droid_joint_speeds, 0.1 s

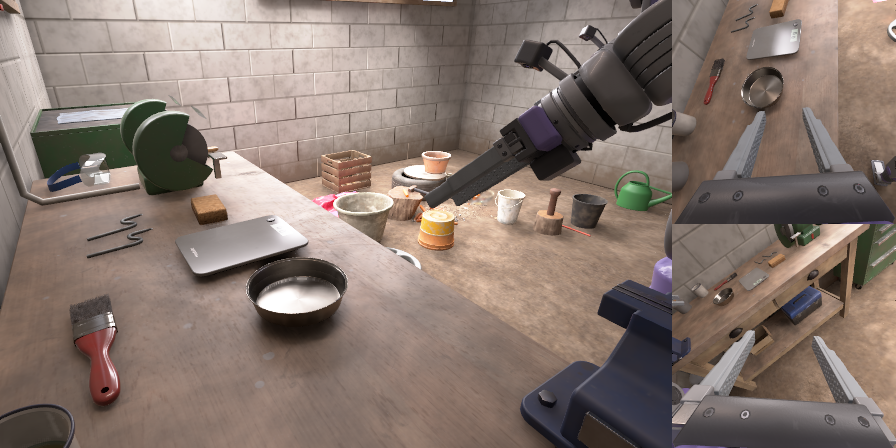R joints 7 -17 96 62 75 118, 370 -24 238, 30 81 -50, 74 -53 -42, 80. L joints 94 -15 106 53 75 87, 115 565 192, 66 31 -69, 20 -95 -23, 51. Torso joints 278. Camera -195 920 363, 77 -48 -42, -53 -85 -1

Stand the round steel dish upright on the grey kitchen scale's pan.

[-0.01, -0.01, 0.00, 0.00, -0.01, 0.00, 0.00, -0.44, 0.56, 0.23, -0.37, -0.06, -0.17, 0.44, 0.000]
